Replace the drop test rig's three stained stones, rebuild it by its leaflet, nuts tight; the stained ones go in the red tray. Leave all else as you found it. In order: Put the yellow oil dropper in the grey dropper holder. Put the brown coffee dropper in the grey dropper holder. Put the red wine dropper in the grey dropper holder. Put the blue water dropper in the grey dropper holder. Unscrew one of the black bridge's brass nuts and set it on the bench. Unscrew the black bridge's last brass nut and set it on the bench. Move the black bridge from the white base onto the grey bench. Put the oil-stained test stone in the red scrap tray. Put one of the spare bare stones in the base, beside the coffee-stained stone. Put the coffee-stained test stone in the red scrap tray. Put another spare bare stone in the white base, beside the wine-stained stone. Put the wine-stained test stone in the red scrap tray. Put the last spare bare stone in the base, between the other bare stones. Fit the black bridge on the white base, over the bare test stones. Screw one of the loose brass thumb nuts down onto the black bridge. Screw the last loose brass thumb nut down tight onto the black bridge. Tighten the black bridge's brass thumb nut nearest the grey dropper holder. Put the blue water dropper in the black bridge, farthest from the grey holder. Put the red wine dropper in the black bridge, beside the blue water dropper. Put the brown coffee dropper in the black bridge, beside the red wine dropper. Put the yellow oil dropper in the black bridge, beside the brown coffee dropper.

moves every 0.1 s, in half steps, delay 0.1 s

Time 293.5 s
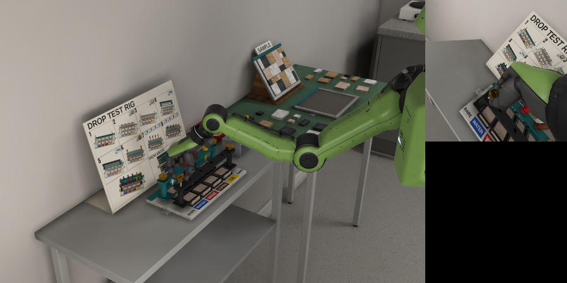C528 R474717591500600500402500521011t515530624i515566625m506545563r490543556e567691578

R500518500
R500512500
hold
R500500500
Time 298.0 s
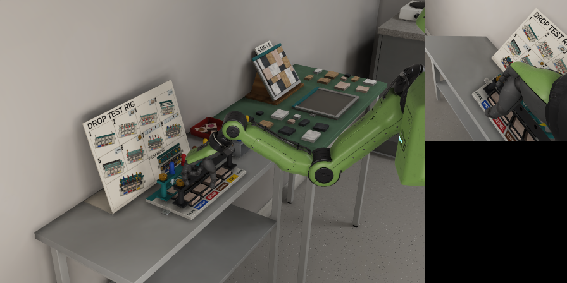C528 R487721587500600500402500518042t515505624i514580625m506543574r490540566e578702576

R462502530500506500500i502513500
R493502550500512500500i500515499
R525502550500514500500i499512499
R547502523i498504500
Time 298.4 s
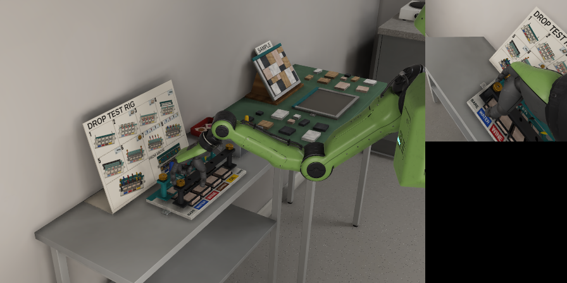C528 R481721590500600500403500522048t515505624i518594625m506543574r490540566e573697577

R549498491500500500500i498498500
R526498465500492500500i497494501
R499500454500486500500i499491501
R470500460500486500500i503492501
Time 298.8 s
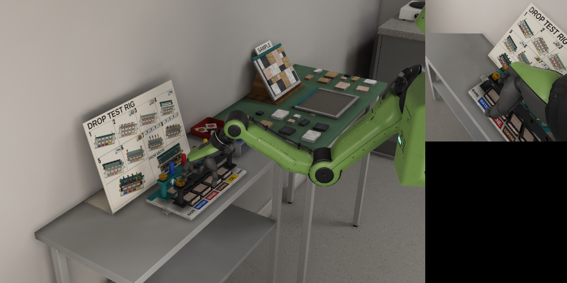C528 R489721590500600500403500523048t515505624i511593625m506543574r490540566e579702578

R450502469
R446502501500498498500i503505500
R460502530500506500500i501512501
R493502548500512500500i499515500
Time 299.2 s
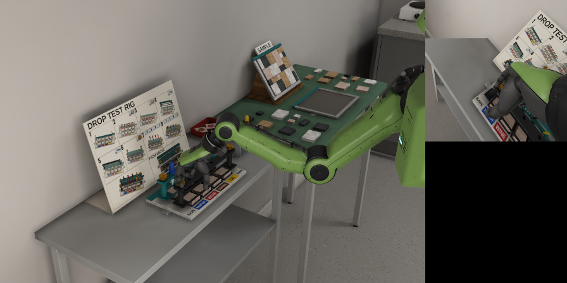C528 R482721586501600500402501518041t515505624i518579625m506543574r490540566e574699575

R525502548500514500500i499512499
R547500523500508500500i498503499
R548498493502500500500i497497500
R526498465500492500500i498494501
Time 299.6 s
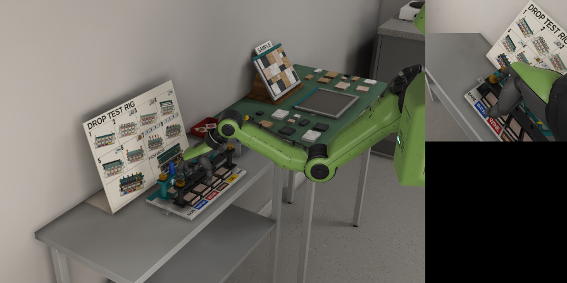C528 R486722593500600500403500525051t515505624i515598624m506543574r490540566e576700579

R499500454500486500500i500491501
R470500460500486500500i503492501
R450504471i503499501
R448502501500500500500
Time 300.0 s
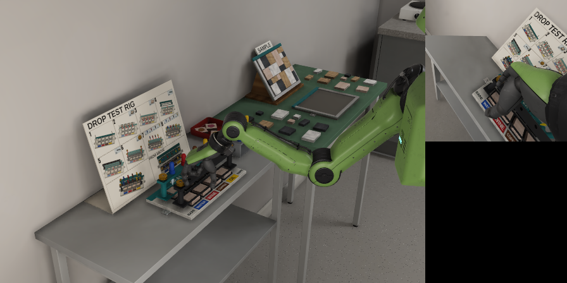C528 R487721587500600500402500518042t515505624i514580625m506543574r490540566e578702576

R458502530500506500500i501512500
R472500536i499514499
R482500529i499513499
R493500514500502500500i498505499
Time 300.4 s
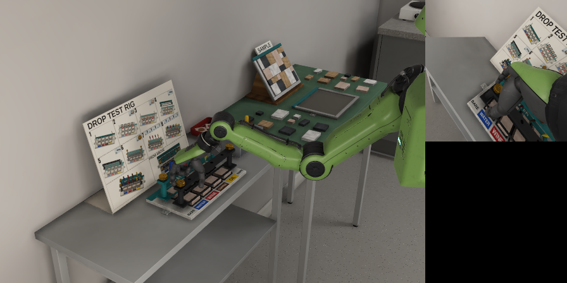C528 R479722589501600500402501520046t515505624i516590625m506543574r490540566e572696577

Ri499499500
Ri499496500
hold
R500500502
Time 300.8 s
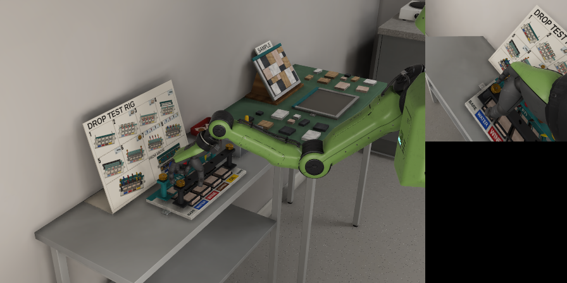C528 R479722590501600500402501521047t515505624i515589625m506543574r490540566e571695578

R500500500
hold
hold
hold
